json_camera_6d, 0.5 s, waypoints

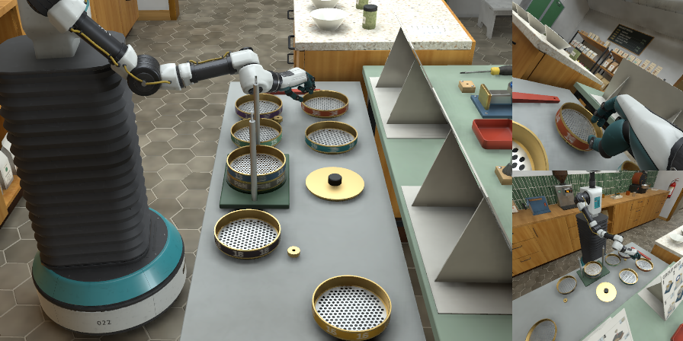R 152 -242 1864, 50 53 69, 69 -72 6, 22, tips 15 28 124, 24 65 125, 6 65 125, -10 40 66, -22 39 60. Base. Camera 878, -2 -84 -54
{"arm": {"position": [0.152, -0.242, 1.864], "rotation": [-0.529, -0.445, 0.723, 0.688, -0.724, 0.057], "gripper": 0.022, "thumb": [0.015, 0.028, 0.124], "index": [0.024, 0.065, 0.125], "middle": [0.006, 0.065, 0.125], "ring": [-0.010, 0.040, 0.066], "little": [-0.022, 0.039, 0.060]}, "base": [0.000, 0.000, 0.000]}

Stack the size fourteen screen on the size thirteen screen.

{"arm": {"position": [0.164, -0.199, 1.900], "rotation": [-0.522, -0.449, 0.725, 0.691, -0.721, 0.051], "gripper": 0.022, "thumb": [0.015, 0.028, 0.124], "index": [0.024, 0.065, 0.125], "middle": [0.006, 0.065, 0.125], "ring": [-0.010, 0.040, 0.065], "little": [-0.021, 0.039, 0.060]}, "base": [0.000, 0.000, 0.000]}
